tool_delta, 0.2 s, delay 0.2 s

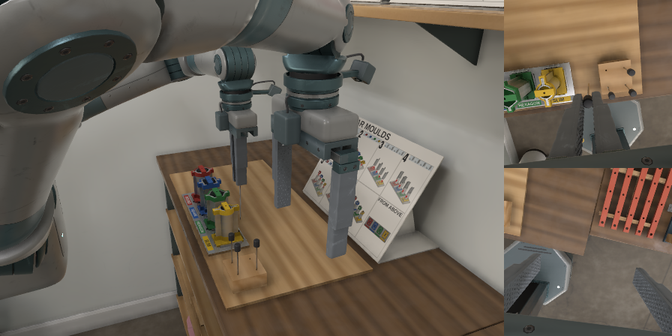R 70 297 487, 0 100 0, 42 0 -91, 128. L -36 399 847, 1 100 0, 34 0 -94, 13. Base. Camera 638, -1 41 91, 100 2 0

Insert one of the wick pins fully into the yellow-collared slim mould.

R500499500500500500500 L490419491501499500495 B500500500
